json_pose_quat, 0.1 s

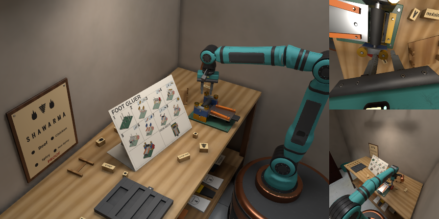R 549 30 113, 0 0 -100, 92 38 0, 36. Base. Camera -43 1501 1110, 41 -70 -58, -86 -51 2
{"arm": {"position": [0.549, 0.030, 0.113], "rotation": [0.001, -0.556, -0.831, 0.002], "gripper": 0.036}, "base": [0.000, 0.000, 0.000]}

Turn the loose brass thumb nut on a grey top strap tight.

{"arm": {"position": [0.548, 0.030, 0.113], "rotation": [0.002, -0.560, -0.829, 0.002], "gripper": 0.014}}
